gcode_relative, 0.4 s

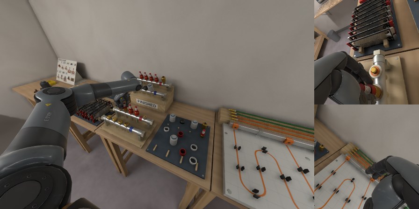R 401 -365 403, -1 0 -100, 100 0 -1, 96, tips 17 -13 122, 29 106 123, 6 107 125, -18 107 121. L 609 479 131, 8 -18 -98, 42 -89 20, 17, tips 17 -29 124, 25 -62 125, 6 -63 125, -13 -40 63. Base. Head 22 36. Camera 131 32 578, 75 30 -58, 37 -93 0

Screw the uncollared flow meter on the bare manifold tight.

T2 G91 G1 X1.3 Y0.7 Z-1.4 A-0.1 B-0.2 C-50.0 S1.2
T2 M100 (ring) -0.1 0.0 -2.7
